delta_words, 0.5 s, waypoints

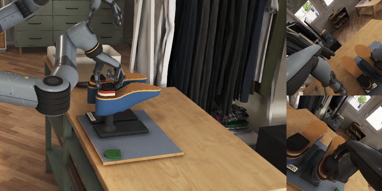R -93 521 1461, 0 100 0, 93 0 37, 47, tips 16 15 124, 26 78 125, 6 78 125, -13 42 58. L -128 326 1614, 0 100 0, -97 0 -26, 96, tips 17 13 122, 29 -106 123, 6 -107 125, -18 -107 121. Camera 729, 3 36 93, 100 -7 0

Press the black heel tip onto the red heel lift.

R right 9 up 12 near 41 tipaway 0 close 15t502507500i500497500m500497499r500499501 L right 0
